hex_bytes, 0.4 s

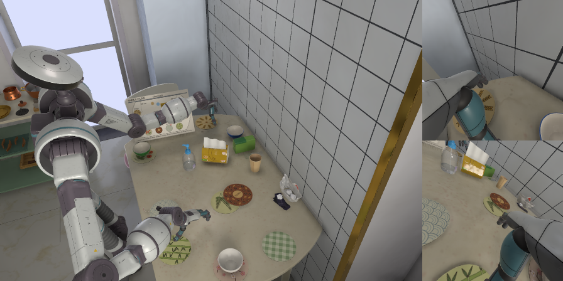R -155 1387 990, -2 100 -1, 74 2 67, 119, tips 21 -38 137, 30 152 138, 6 153 139. L -26 1357 1883, 33 94 -11, -1 -12 -99, 119, tips 22 37 137, 30 -152 138, 6 -153 139. Base. Camera 1441, -3 64 77, 100 4 0

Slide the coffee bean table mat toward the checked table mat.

89FC7A7CB817814E5C000800800800800800800800800800AB1A4A850675B1CC22000800800800800800800800800800800800800
